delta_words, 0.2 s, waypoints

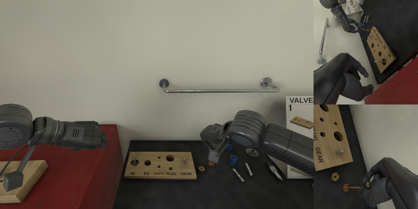R 202 414 397, 29 94 18, -55 1 83, 1, tips 16 35 123, 16 58 124, 7 43 73, -10 40 65, -21 39 59. L -200 337 340, -4 82 57, -100 1 -7, 9, tips 15 -30 124, 15 -64 126, 7 -44 74, -10 -40 66, -21 -39 60. Base. Head 9 20. Camera 504, -1 48 88, 100 2 0

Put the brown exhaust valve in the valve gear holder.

R down 1 tipaway 0 open 7t499495502i499505502m500500501r500500500l500500501 L left 2 tipaway 0 close 1t500500500i500500499m500500500r500500500l500500500 B500500500
